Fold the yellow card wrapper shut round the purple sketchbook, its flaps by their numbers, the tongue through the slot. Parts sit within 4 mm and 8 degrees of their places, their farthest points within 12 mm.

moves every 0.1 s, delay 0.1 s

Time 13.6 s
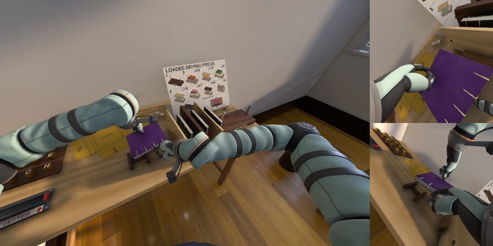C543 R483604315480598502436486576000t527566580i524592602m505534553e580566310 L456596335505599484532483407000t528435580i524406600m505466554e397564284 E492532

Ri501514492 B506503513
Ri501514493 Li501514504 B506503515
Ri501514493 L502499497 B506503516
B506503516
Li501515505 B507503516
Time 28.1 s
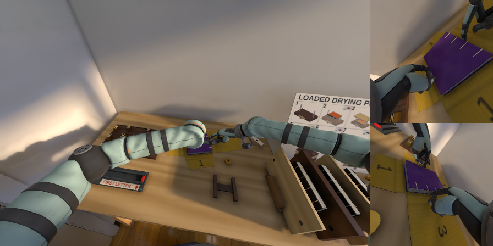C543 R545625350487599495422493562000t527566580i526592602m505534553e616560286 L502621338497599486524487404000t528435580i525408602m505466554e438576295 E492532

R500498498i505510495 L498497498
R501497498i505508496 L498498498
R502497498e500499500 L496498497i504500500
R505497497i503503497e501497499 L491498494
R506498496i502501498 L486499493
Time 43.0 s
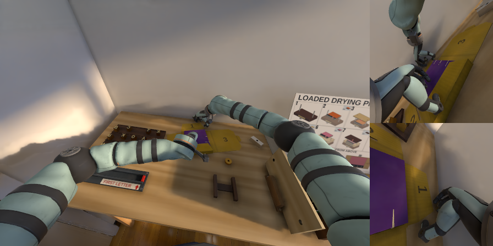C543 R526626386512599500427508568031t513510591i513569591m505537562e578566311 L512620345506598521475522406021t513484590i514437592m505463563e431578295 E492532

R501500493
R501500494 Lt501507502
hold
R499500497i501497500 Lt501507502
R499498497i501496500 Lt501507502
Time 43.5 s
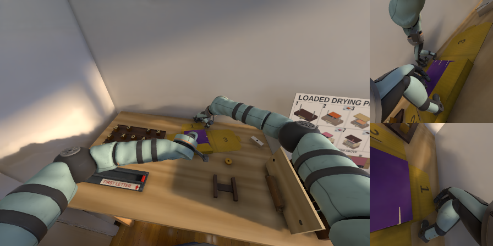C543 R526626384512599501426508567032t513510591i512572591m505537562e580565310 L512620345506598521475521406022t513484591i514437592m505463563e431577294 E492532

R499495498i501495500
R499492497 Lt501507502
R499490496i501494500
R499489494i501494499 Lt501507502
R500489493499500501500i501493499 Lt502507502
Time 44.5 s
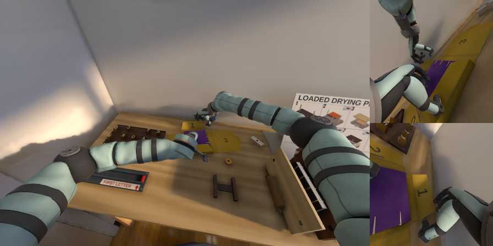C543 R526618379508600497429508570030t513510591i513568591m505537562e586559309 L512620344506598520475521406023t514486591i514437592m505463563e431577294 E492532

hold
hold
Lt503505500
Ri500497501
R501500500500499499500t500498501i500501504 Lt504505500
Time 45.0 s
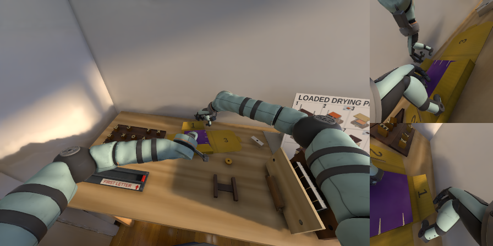C543 R526617379507600496429508570029t513510591i513566590m505537562e586559309 L512620345506598520475521406023t514486591i514437592m505463563e431577295 E492532

R502496505502497497500t500493507i500508512
R503495509504496496500t500489512i500516515
R502501511504498498500t500484511i502513510 L501506498
R501508510503499501500t500487506i501510503
R501512505503500502500t501492502i500507499 Lt504506500
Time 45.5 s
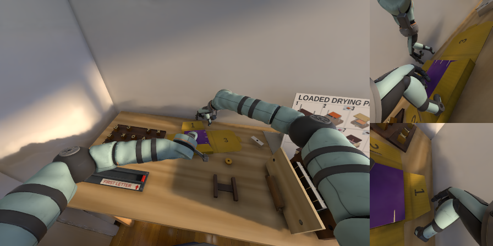C543 R527618383510599502427506568054t513493604i514583605m505537562e584561310 L512620345506598520475521406023t515486590i514437592m505463563e431577294 E492532

R502511499501500501500t500497500
R502506494498500498500t499498500i499503499
R501500491495501495500 Lt503507500
R501491490493501493500
R501485489492501492500
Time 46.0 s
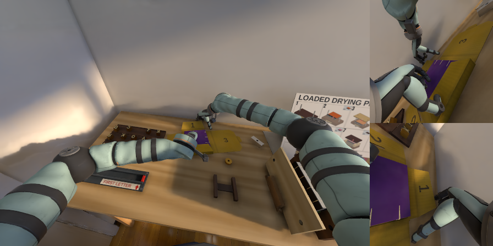C543 R528620381516599497428514568061t513489603i513589604m505537562e583560310 L511620345506598521475521406024t515487590i514437592m505463563e430577294 E492532

R501485488490503493500 Lt503507500
R500488488489504495500 Lt503508500
R500496489489503496500
R501502490490503497500
R501503491491503498500i502497501 Lt503507499
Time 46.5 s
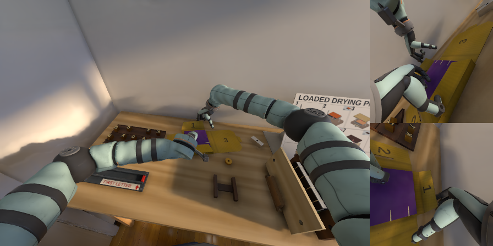C543 R529616374523594477434533567062t513489603i512591603m505537562e579556312 L512620345506598520475521406025t515488591i514437592m505463563e431577294 E492532

R501500492493503499500
R501496492496504503500i501498501
R501493492498506506500
R501493492499506507500
R501494492499507508500i500499500
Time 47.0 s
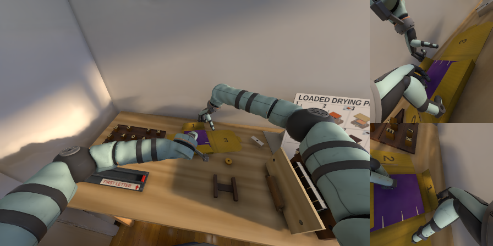C543 R529614370515594469438534571061t512489603i513589604m505537562e582555311 L512620344506598520475521406027t515490591i514437592m505463563e431577294 E492532

R501494492500507508500
R501495490500508507500
R501496485502511509500
R500497482503513510500i500502500
R500499483503511509500e522496488
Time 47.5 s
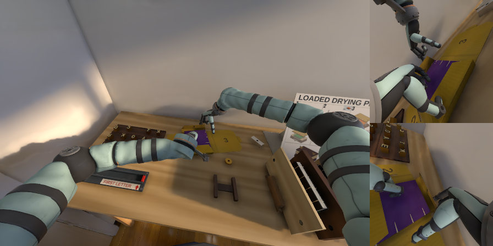C543 R529613364493595471448522583060t512489603i513588604m505537562e595554305 L512620344506598520475521406028t515490591i514437592m505463563e431577294 E492532

R499500486502508507500
R499501488502507506500
R499502488502509506500
R499505485502512507500
R498507483503515508500
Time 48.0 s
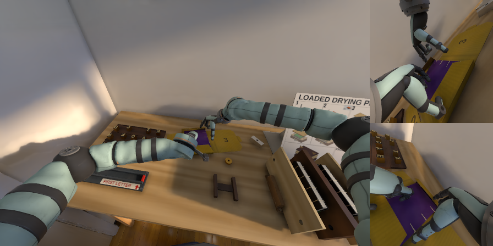C543 R528614356476595479462511592062t512489603i513591603m505537562e604552299 L512620344506598520475521406028t516491591i514437592m505463563e430577295 E492532

R497508485503516508500i500497501
R496507489502515508500i500497501
R495505496501513507500i500497501
R496505501500510505500i500497501
R497506503502506503500
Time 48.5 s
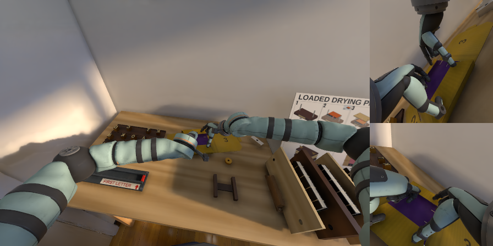C543 R526617353460591490486504599060t512489603i513588604m505537562e607557296 L512620344506598520475521406028t516491591i514437592m505463563e430577295 E492532

R498506502504503501500
hold
Ri500500499
hold
hold
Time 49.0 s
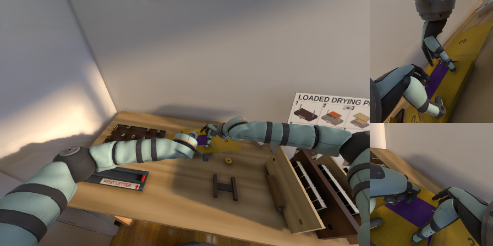C543 R525619354459591495489500599060t513489603i514587604m505537562e608559295 L512620345506598520475521406028t516491591i514437592m505463563e430577295 E492532

Ri499498500
Ri499496501
Ri499494502
Ri499493502
Rt501501500i500491502
Ri500491502
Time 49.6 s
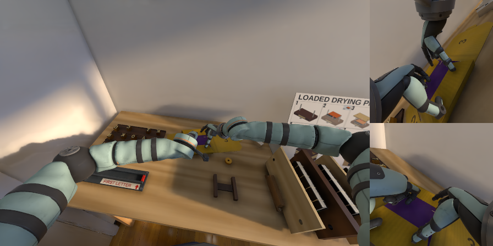C543 R525618354459591495489500599059t513489603i513585604m505537562e608559295 L512620345506598520475521406028t516491591i514437592m505463563e430577295 E492532

Ri500491502
Rt500499500i500491502
hold
hold
hold
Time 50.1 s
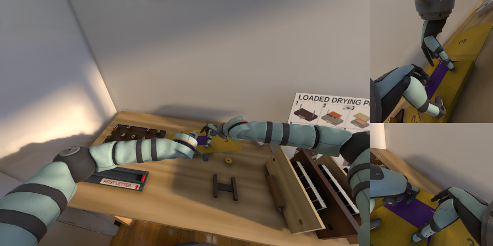C543 R525618354458591496489499599057t513489603i513581606m505537562e608559295 L512620345506598520475521406028t516491591i514437592m505463563e430577295 E492532

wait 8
Ri499493501
hold
hold
hold
hold
hold
hold
R499502499 L500507500
R499503500 L500506501
Ri500493501 L499506502
R499503501 L499506503t502503499
L499506503
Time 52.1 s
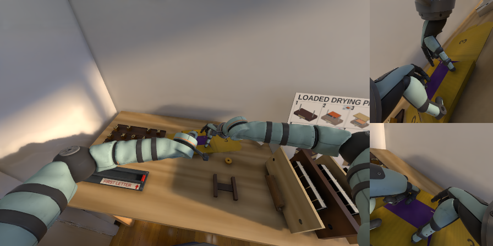C543 R525618355458591496489499599057t513489603i513580606m505537562e607559296 L511620346506598520475521406030t517492591i514437592m505463563e430577295 E492532

R499503501 L500506503
L500506503
Lt501501499
hold
hold
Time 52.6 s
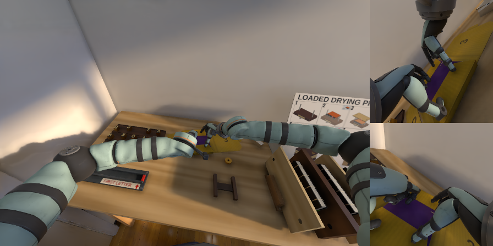C542 R525618355458591496489499599056t513489603i513579606m505537562e607559296 L511619346506598520475521406031t517493591i514437592m505463563e431577296 E492532

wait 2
Ri500496501
hold
R499503500
R499502500499500500500
R499502499501500500500i501497500
R499502499502499500500i501498500 L500505502t501500499
R499502498501499500500i501499500 L500503501
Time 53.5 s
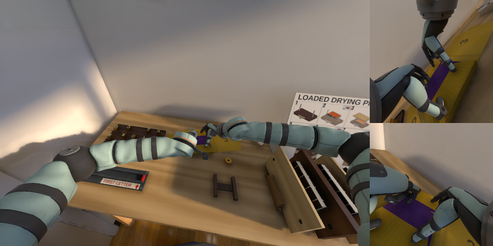C543 R525618355458591498489497599056t513489603i513578606m505537562e608560295 L511619346506598520475521406030t517493591i514437592m505463563e431577295 E492532

R499502498501499500500t499501500
R499503498i500501500 L499502500t501501499
hold
Ri499501500
Rt497501500
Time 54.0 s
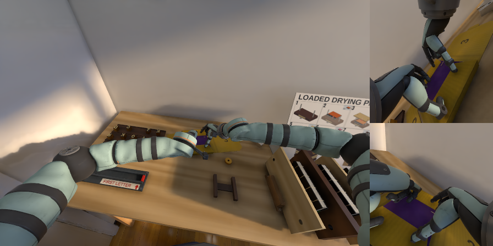C543 R525618354458591498488496599056t514489603i514579606m505537562e608560295 L511619346506598521475522406030t518493591i514437592m505463563e430577295 E492532

hold
Ri499501499
Ri499502499 L500502499
hold
hold
Ri500501500
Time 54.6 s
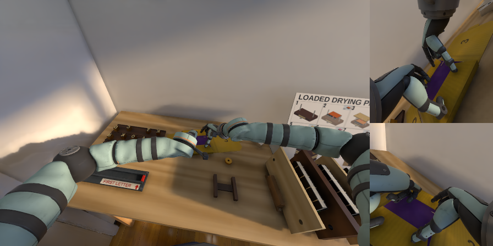C543 R525618354458591498488497599057t514489603i513580606m505537562e608560295 L511619346506598521475522406030t518493591i514437592m505463563e430577295 E492532

Rt497502500
hold
Rt497503500i500499500
Ri500499500
Rt496504500
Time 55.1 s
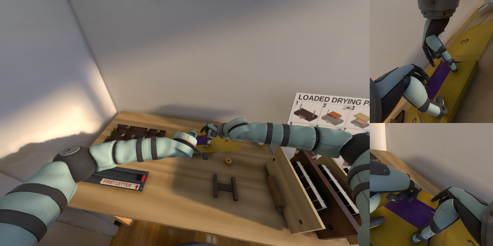C543 R525618354458591498488497599057t514490603i513581605m505537562e608560295 L511619346506598521475522406030t518492591i514437592m505463563e430577295 E492532

R499503500t496505500 Lt501501499
Rt496506501
Rt497506501i501498501
hold
Ri500497501
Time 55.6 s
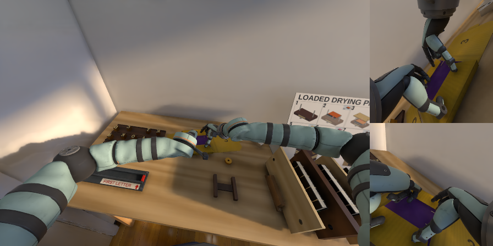C543 R525618354458591498488497599056t513490603i514581606m505537562e608560295 L511619346506598521475522406029t518492591i514437592m505463563e430577295 E492532

hold
Rt496504500
Ri500499500
hold
Ri500500499
hold
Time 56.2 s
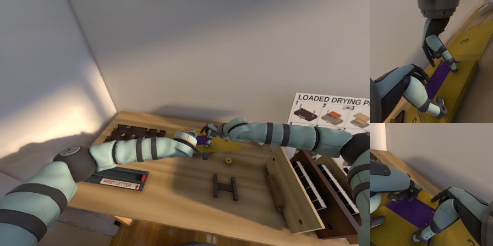C543 R525618354458591498488497599055t513490602i513580606m505537562e608560295 L511619346506598521475522406029t518492591i514437592m505463563e430577295 E492532

Ri499501499 Lt501501499
Ri499500500
hold
Ri500498501
Rt496504500
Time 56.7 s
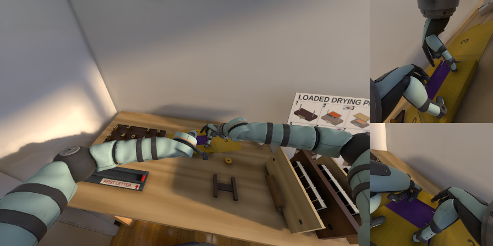C543 R525618354458591498488497599056t513490602i513580605m505537562e608560295 L511619346506598521475522406029t518492591i514437592m505463563e430577295 E492532

Ri500498501
hold
Ri500498500
hold
Ri500499500
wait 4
Ri500500499
Ri500501500
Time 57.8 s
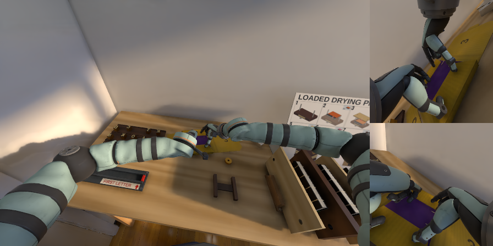C543 R525618354458591498488497599055t513490602i513579606m505537562e608560295 L511619346506598521475522406029t518492591i514437592m505463563e430577295 E492532

hold
Ri500500501
Ri500499500
hold
Ri500500499
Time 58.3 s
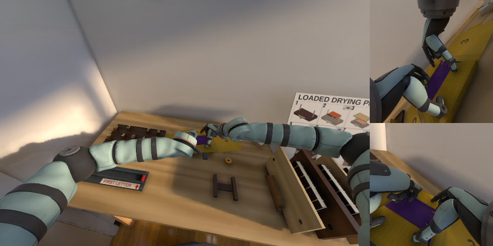C543 R525618354458591498488497599055t513490602i513580606m505537562e608560295 L511619346506598521475522406029t518492591i514437592m505463563e430577295 E492532

Ri500501500 Lt501500500
hold
hold
Ri499499500
hold
Ri499500500
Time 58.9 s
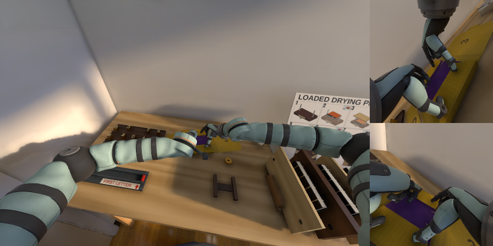C543 R525618354458591498488497599056t513490602i513580606m505537562e608560295 L511619346506598521475522406029t518492591i514437592m505463563e430577295 E492532

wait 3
Rt497504500i500501499
hold
Ri500502499
R499502500i500501500 L501502500
R500499500
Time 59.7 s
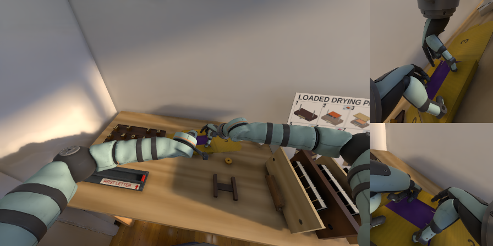C543 R525618354458591498488497599056t513490602i513581605m505537562e608560295 L511619346506598521475522406029t518492591i514437592m505463563e431577295 E492532

R500498500t498504501i500499501 L501502500
R499497501i500498501 L501502500
R500497500500500500500t500502500
R500499500t501499501i500498500
Rt501496501i500499500
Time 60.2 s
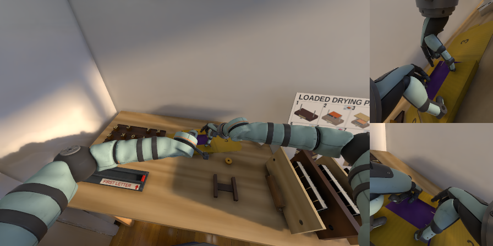C543 R525617354458591498488497599052t511494602i513581606m505537562e608560294 L512619346506598521475522406029t517492591i514437592m505463563e431577295 E492532

R499502499499500500500t501496501
R499503499 L497498499501502500500
R500503500t501499500 L491492498500505500500
R499503499500500499500i500501500 L484490498500509500500t498497500
R499503498 L476494498499513501500t496495500e470487497
